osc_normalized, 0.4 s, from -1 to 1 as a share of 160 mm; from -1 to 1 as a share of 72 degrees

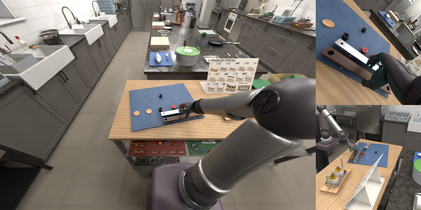R 474 -37 909, 0 -1 -100, 98 22 0, 42, tips 15 18 124, 23 75 125, 6 75 125, -10 41 66, -21 39 60. Base. Head 0 48. Camera 20 153 1511, 67 0 -74, 0 -100 0

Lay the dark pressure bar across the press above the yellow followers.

[0.005, -0.004, -0.109, 0.003, 0.000, 0.000, 0.19, 0.000, 0.003, 0.000, 0.002, -0.013, -0.003, 0.000, -0.009, -0.003, 0.000, -0.006, 0.000, 0.000, 0.000, 0.000, 0.000, 0.000, 0.000, 0.000, 0.000]
